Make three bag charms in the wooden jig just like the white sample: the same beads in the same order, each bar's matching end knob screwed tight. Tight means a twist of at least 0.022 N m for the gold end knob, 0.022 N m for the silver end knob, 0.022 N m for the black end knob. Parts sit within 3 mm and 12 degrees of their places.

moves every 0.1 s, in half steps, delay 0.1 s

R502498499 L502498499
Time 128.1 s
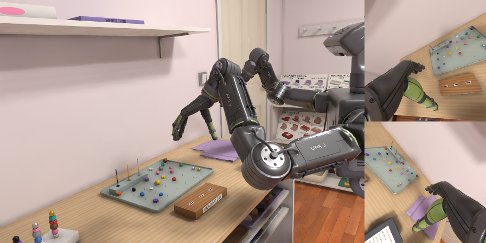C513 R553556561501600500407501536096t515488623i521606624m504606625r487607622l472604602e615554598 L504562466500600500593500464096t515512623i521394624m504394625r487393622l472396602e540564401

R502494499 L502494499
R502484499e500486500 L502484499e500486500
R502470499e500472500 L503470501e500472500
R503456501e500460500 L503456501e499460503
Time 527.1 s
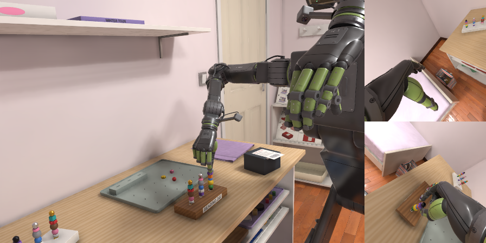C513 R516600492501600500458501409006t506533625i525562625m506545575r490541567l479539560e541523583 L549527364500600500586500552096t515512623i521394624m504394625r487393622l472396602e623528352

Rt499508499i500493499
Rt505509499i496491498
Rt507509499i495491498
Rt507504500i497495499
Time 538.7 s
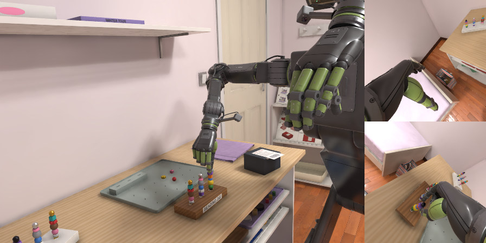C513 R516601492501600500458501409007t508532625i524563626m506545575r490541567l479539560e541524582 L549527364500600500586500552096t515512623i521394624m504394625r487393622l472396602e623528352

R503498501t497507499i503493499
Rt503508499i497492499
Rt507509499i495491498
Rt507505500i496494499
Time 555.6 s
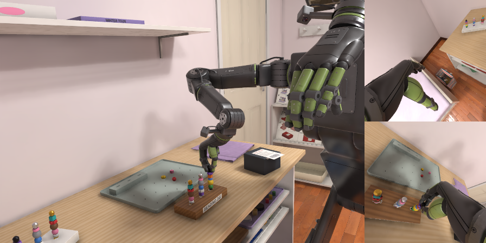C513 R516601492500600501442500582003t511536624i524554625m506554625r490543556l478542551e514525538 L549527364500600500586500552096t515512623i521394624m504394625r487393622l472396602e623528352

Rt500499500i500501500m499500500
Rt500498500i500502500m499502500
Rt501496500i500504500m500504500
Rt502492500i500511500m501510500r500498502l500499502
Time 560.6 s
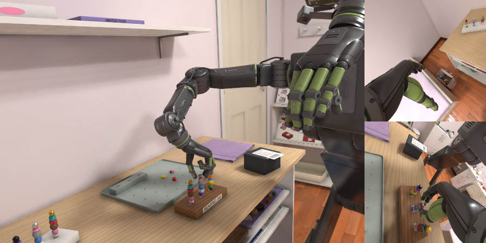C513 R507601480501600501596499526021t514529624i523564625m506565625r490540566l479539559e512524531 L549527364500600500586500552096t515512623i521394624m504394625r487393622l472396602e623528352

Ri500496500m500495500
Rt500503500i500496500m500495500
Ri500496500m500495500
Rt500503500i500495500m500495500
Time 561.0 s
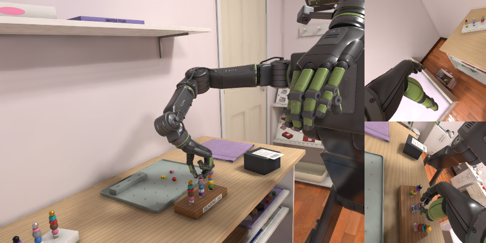C513 R507601480501600501596499526011t515533624i524559625m506558625r490540566l479539559e512524531 L549527364500600500586500552096t515512623i521394624m504394625r487393622l472396602e623528352

Rt500501500i500495500m500495500
Rt500499500i500495500m500500499
Ri500495500m500501499
Rt500505499i500498499m500497499
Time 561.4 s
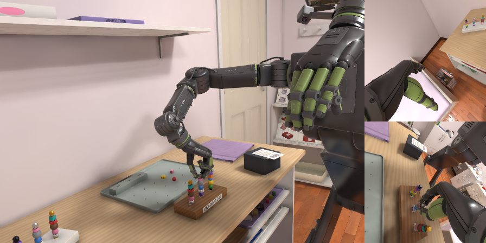C513 R507601480501600501596499526009t515531624i524554626m506557625r490540566l479539559e512524531 L549527364500600500586500552096t515512623i521394624m504394625r487393622l472396602e623528352

Rt501513497i499497498m500493498r500501498l500500498
Rr500500497
R503498501500502500500t501513496i499496498m499493497r500500497l501500497
R503498501500506500500t501513496i499494498m499492496r500500497
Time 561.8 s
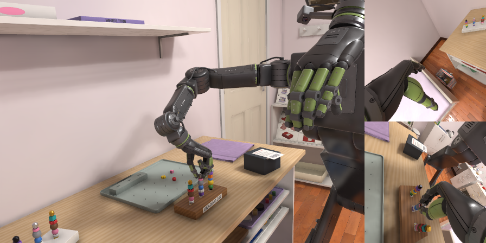C513 R507601480501600501597499526005t515534624i524554625m506556626r490540563l479540557e512524531 L549527364500600500586500552096t515512623i521394624m504394625r487393622l472396602e623528352

R503498501500512500500r500500497l501500498
R501498502500520500500r500500497l500500498
R501498502500528500500i498495498r500500497l500500498
R503498501498534501500
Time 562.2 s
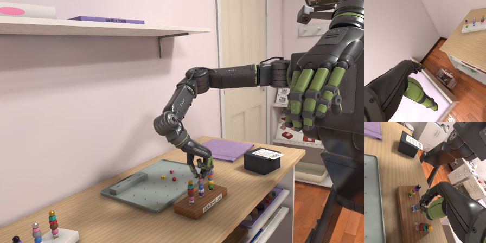C513 R507601480501600501599499512005t515535624i524553625m506556626r490540560l479540555e513524534 L549527364500600500586500552096t515512623i521394624m504394625r487393622l472396602e623528352

R503498501498538501500i498496498m500491496r500501497l500501498
R503498501499538498500
R501498502499538498500
R501498502500536500500t503513496r499501499l500501498
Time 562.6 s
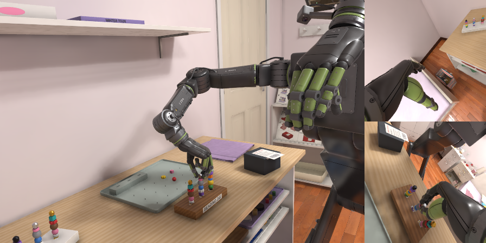C513 R507601480501600500599499484005t514534624i523552624m507556626r491541557l479541553e514525540 L549527364500600500586500552096t515512623i521394624m504394625r487393622l472396602e623528352

R501498502500534500500
R503498501500532500500t504514496m498489495r499501499
R503498501500526500500t505516495m498487494r500501499e504492517
R503498501500516500500t506518494i499496499m498486493r500502499
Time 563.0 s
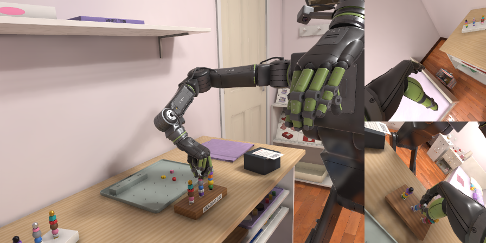C513 R507601480501600500593499462005t512535624i523552624m506557626r490542556l478541551e516524545 L549527364500600500586500552096t515512623i521394624m504394625r487393622l472396602e623528352

R501498502500508500500t507518493i499495498
R501498502500504500500t507519493i499494498m500485493
hold
hold
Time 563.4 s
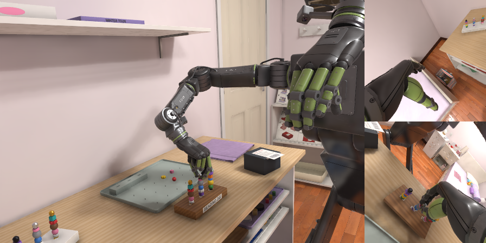C513 R507601480501600500591499458004t514535624i524552625m508557626r490543556l478541551e516524546 L549527364500600500586500552096t515512623i521394624m504394625r487393622l472396602e623528352

R503498501t505516495i499495498m497486493
Rt505518494m496484492
Rt503509497i499498499m498492496
Rt500499500i499500500m502500500
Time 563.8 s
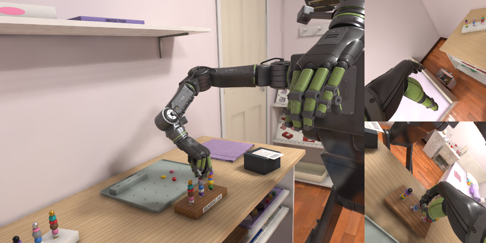C513 R507601480501600500591499458004t514535624i524551625m506556626r490543556l478541551e516524546 L549527364500600500586500552096t515512623i521394624m504394625r487393622l472396602e623528352

Rt500497500i500502500m503503500
Rt500496500i500504500m502504500
Rt501492500i501512501m501511499r500499502l500499501
Ri500513501m499509499r500497503l501497503
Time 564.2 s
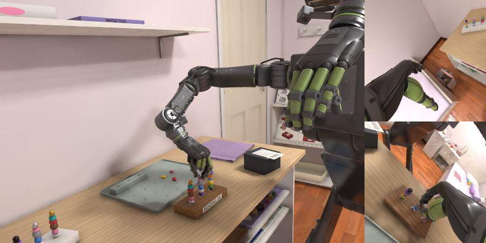C513 R507601480501600500591499458014t514530624i524556625m509562626r490543556l478541551e516524546 L549527364500600500586500552096t515512623i521394624m504394625r487393622l472396602e623528352

Rt501498500i500509500m498504499r500499505l500498505
Ri500503500r500499503
Rm498498500r500500502l500500502
Rr500501504l501500502
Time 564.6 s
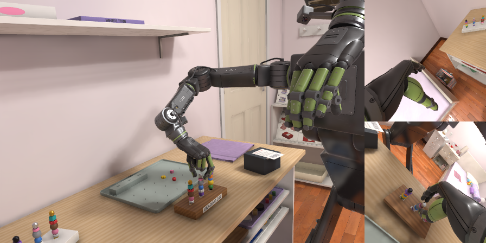C513 R507601480501600500591499458023t515528624i524565625m507566625r490541561l478539556e516524546 L549527364500600500586500552096t515512623i521394624m504394625r487393622l472396602e623528352

R503492501r500501504
R503486501
R500474500r500499501l500500502
R498462497r500499501
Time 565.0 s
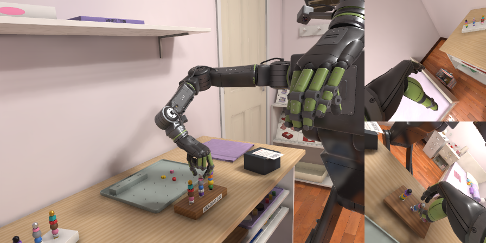C513 R507598480501600501591499458022t515528624i524565625m506566626r490542565l479539558e516523547 L549527364500600500586500552096t515512623i521394624m504394625r487393622l472396602e623528352

R485458481l500500502
R468464457r500499501
R458478446
R465502453
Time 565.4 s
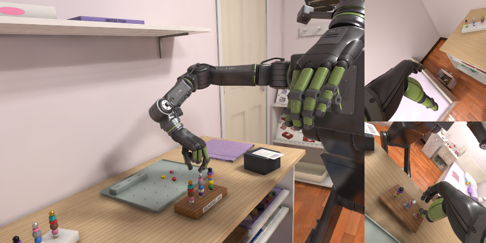C513 R501591473501600500591499458022t515528624i524565625m506566626r490540566l478539559e514521539 L549527364500600500586500552096t515512623i521394624m504394625r487393622l472396602e623528352

R478516469
R491518487499500503500
R499512498
hold
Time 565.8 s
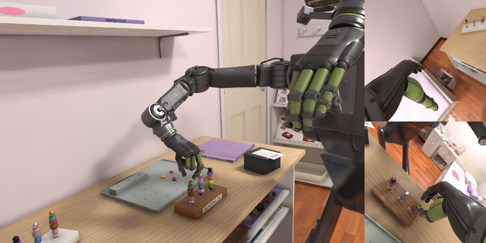C513 R497595468500600501591500458022t515528624i524565625m506566626r490540566l478539560e513523533 L549527364500600500586500552096t515512623i521394624m504394625r487393622l472396602e623528352

R501500502
hold
hold
hold
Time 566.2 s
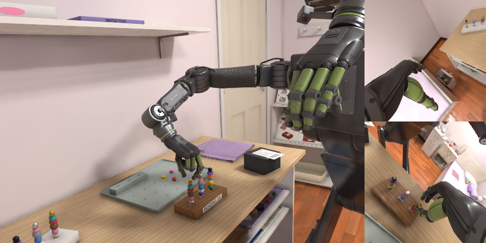C513 R497595468500600500591500458022t515528624i524565625m506566626r490540566l478539560e513523533 L549527364500600500586500552096t515512623i521394624m504394625r487393622l472396602e623528352

R503498501
R503502501
R503510501
R503516501
R501520502
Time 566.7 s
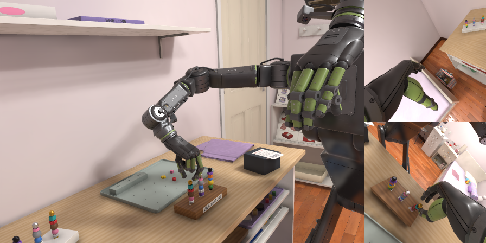C513 R497597468500600500591500458022t515528624i524565625m506566626r490540566l478539560e513525533 L549527364500600500586500552096t515512623i521394624m504394625r487393622l472396602e623528352

R501518502
R503512501
R502506499500500500500
hold
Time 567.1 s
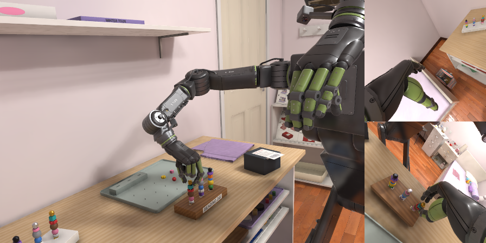C513 R497601468500600500591500458022t515528624i524565625m506566626r490540566l478539560e513526532 L549527364500600500586500552096t515512623i521394624m504394625r487393622l472396602e623528352

hold
hold
Rt500504500i500495500m500495500
hold
Rt500504500i500495500m500494500
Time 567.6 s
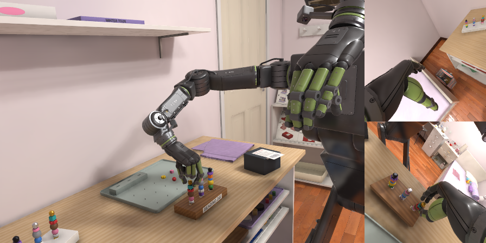C513 R497601468501600501591500458016t515531624i524561625m506562626r490540566l478539560e513526532 L549527364500600500586500552096t515512623i521394624m504394625r487393622l472396602e623528352

Rt500504500i500495500m500494500
Ri500495500m500494500
Rt500503500i500495500m500494500
Rt500499500i499494500m500494500
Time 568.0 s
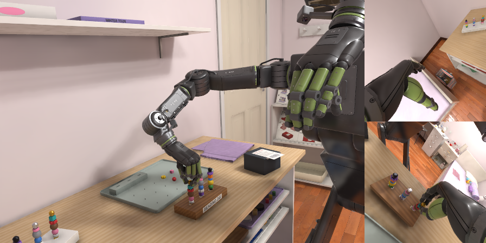C513 R497601468501600501591500458008t515533624i524557626m506556626r490540566l478539560e513526532 L549527364500600500586500552096t515512623i521394624m504394625r487393622l472396602e623528352

Rt500505499i499498499m500498499
Rt501513496i498496498m500496497r500500498l501501498
Rt502522492i498494496m499494495r500500497
Ri498492496m499492495l501500497
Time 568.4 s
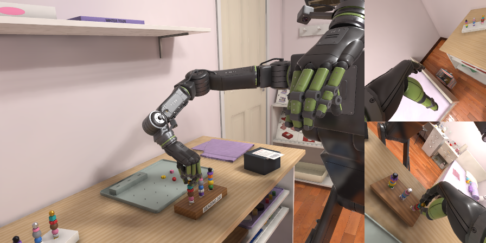C513 R497601468500600501591500458005t515535624i524556625m506555625r490540564l479540558e513526532 L549527364500600500586500552096t515512623i521394624m504394625r487393622l472396602e623528352

Rt502519493i498489496m499490495r500500497l500500498
Rr500500497l500500498
Rr500500497l500500498
R503496501500502500500r500500497l501501498
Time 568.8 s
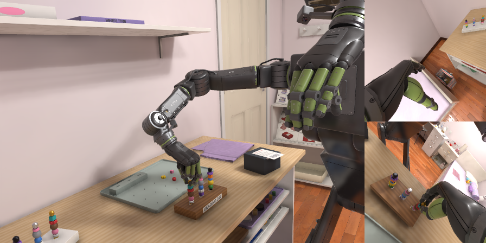C513 R497601468501600501591500458004t515536624i524555625m505554625r490540561l479540555e513526532 L549527364500600500586500552096t515512623i521394624m504394625r487393622l472396602e623528352

R501498502500506500500
R501498502500512500500r500501497l500501498
R503498501500522500500
R503496501500528500500
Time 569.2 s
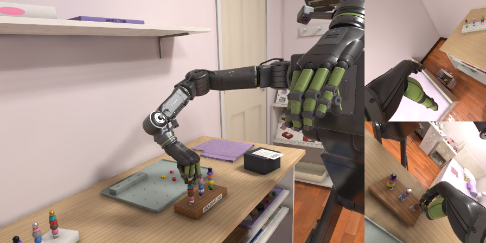C513 R497601468501600501587500450004t515536624i524555625m505554625r490541558l479541553e513526534 L549527364500600500586500552096t515512623i521394624m504394625r487393622l472396602e623528352

R502496503500534500500r499501499l500501498
R503498501498538501500
R503498501498538501500
R503498501500536500500r500501499
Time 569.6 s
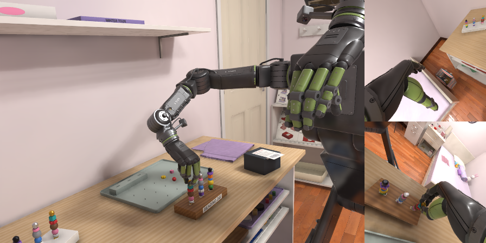C513 R497601468501600500571500429003t513536623i524555625m505554625r490542557l478542551e514525541 L549527364500600500586500552096t515512623i521394624m504394625r487393622l472396602e623528352

R501498502500536500500
R501498502500536500500
R503498501500532500500e507488522
R503498501498526501500t508518494r500501500
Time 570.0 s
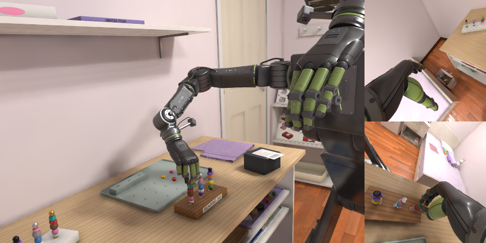C513 R497601468501600501550500414003t511537623i524553625m505555625r490542556l478542551e516524547 L549527364500600500586500552096t515512623i521394624m504394625r487393622l472396602e623528352

R503498501498516501500
R501498502500508500500
hold
R502498499500502500500t510518493
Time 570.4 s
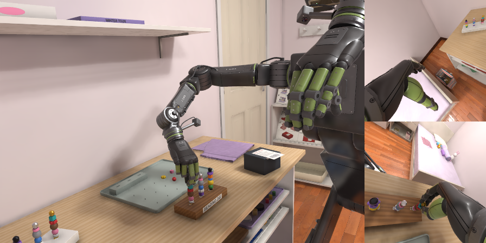C513 R497601468501600500543500410003t511537623i524553625m505555625r490543556l478542551e517523549 L549527364500600500586500552096t515512623i521394624m504394625r487393622l472396602e623528352

hold
hold
Rt506511497i498495498m500494498
R503496501t501502500i500499500m500499500
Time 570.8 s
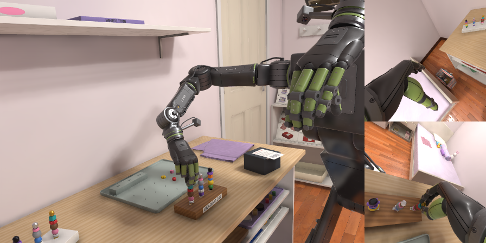C513 R497601468501600500543500410003t511536623i524554625m505555625r490543556l478542551e517523549 L549527364500600500586500552096t515512623i521394624m504394625r487393622l472396602e623528352

Rt500498500i500501500m500502500
Rt500497500i500503500m500504500
Rt501493499i501512500m500509499r500499501l500499501
R501498502t503479500i501524500m500522499r500500503
